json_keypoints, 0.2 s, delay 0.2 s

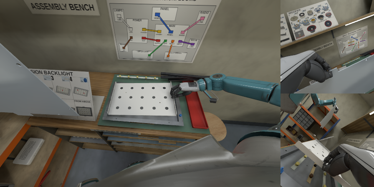R 395 -338 119, 20 45 -87, 37 79 49, 0, tips 15 42 123, 22 53 125, 2 54 126. L 433 337 568, -1 -42 -91, -93 34 -15, 0, tips 15 -41 124, 21 -52 125, 4 -53 124. Base. Head -20 52. Camera 114 -26 619, 58 -21 -79, -34 -94 0
{"right": {"points": [371.1, -391.7, 223.7, 391.5, -346.1, 114.2, 398.9, -330.3, 124.0], "thumb": [15.0, 42.2, 123.0], "index": [22.5, 53.0, 125.5], "middle": [2.4, 53.8, 125.9]}, "left": {"points": [433.9, 387.8, 676.7, 423.3, 340.2, 566.6, 441.9, 333.5, 569.5], "thumb": [15.0, -41.4, 123.6], "index": [21.1, -51.9, 124.7], "middle": [3.9, -52.9, 124.1]}, "base": [0.0, 0.0, 0.000], "head": [-0.348, 0.906]}

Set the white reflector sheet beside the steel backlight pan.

{"right": {"points": [366.3, -387.4, 223.2, 387.2, -340.6, 114.2, 394.5, -324.9, 124.2], "thumb": [19.1, 67.5, 110.8], "index": [18.8, 32.1, 114.9], "middle": [4.5, 40.9, 118.8]}, "left": {"points": [433.6, 388.0, 677.4, 423.0, 340.3, 567.3, 441.7, 333.6, 570.3], "thumb": [17.6, -68.2, 110.7], "index": [19.2, -30.9, 113.7], "middle": [4.8, -44.9, 120.1]}, "base": [-0.1, 0.1, 0.000], "head": [-0.346, 0.906]}
